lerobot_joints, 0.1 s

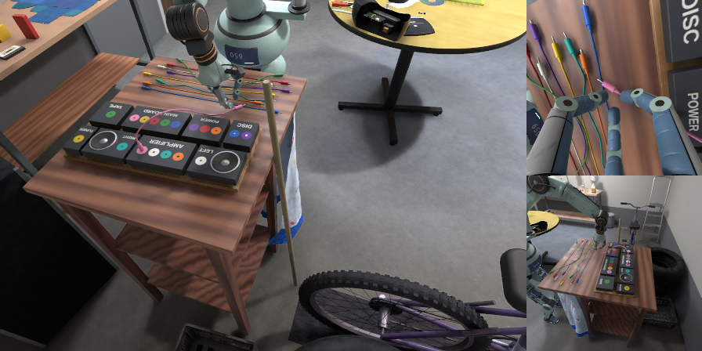R joints -8 35 81 13 65 47, 506 131 918, -20 20 -96, 68 -68 -28, 21, tips 0 -18 147, 16 9 146, -15 9 147. Torso joints 245. Base. Camera 1195 456 1478, -60 -21 -77, -27 96 -5
{"j1.pos": -8.2, "j2.pos": 35.3, "j3.pos": 80.9, "j4.pos": 12.7, "j5.pos": 65.0, "j6.pos": 46.8, "grip.pos": 14, "thumb_x.pos": 0.0, "thumb_y.pos": -18.3, "thumb_z.pos": 146.8, "index_x.pos": 16.1, "index_y.pos": 9.3, "index_z.pos": 146.3, "middle_x.pos": -15.5, "middle_y.pos": 9.0, "middle_z.pos": 146.5, "t1.pos": 244.9, "forward.pos": 0.0, "left.pos": 0.0, "turn_left.pos": 0.0}

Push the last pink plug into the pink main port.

{"j1.pos": -8.8, "j2.pos": 35.3, "j3.pos": 81.8, "j4.pos": 12.7, "j5.pos": 64.1, "j6.pos": 46.7, "grip.pos": 15, "thumb_x.pos": 0.0, "thumb_y.pos": -18.5, "thumb_z.pos": 146.9, "index_x.pos": 16.5, "index_y.pos": 9.5, "index_z.pos": 146.4, "middle_x.pos": -15.8, "middle_y.pos": 9.3, "middle_z.pos": 146.7, "t1.pos": 244.9, "forward.pos": -0.1, "left.pos": 0.2, "turn_left.pos": 0.0}
